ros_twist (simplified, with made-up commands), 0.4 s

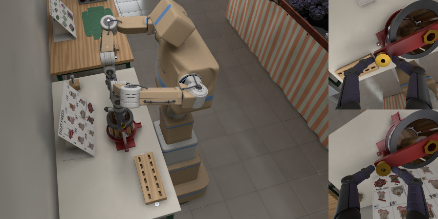R 360 -157 227, -1 0 -100, 47 88 -1, 39, tips 0 -29 146, 0 27 146. L 359 73 227, 0 0 -100, -41 -91 0, 40, tips 0 28 146, 0 -28 147. Base. Camera 419 1066 1537, -19 -61 -77, -96 28 1

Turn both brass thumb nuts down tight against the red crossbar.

right_twist: {linear: {x: 0.001, y: 0.000, z: 0.000}, angular: {x: 0.04, y: 0.01, z: 2.06}}
right_gripper: {position: 0.040}
right_thumb: {thumb_x: 0.000, thumb_y: 0.000, thumb_z: 0.000}
right_index: {index_x: 0.000, index_y: 0.001, index_z: 0.003}
left_twist: {linear: {x: 0.000, y: -0.002, z: 0.000}, angular: {x: -0.01, y: 0.01, z: 2.06}}
left_gripper: {position: 0.041}
left_thumb: {thumb_x: 0.000, thumb_y: 0.000, thumb_z: 0.000}
left_index: {index_x: 0.000, index_y: 0.000, index_z: 0.000}
cmd_vel: {linear: {x: 0.000, y: 0.000}, angular: {z: 0.000}}
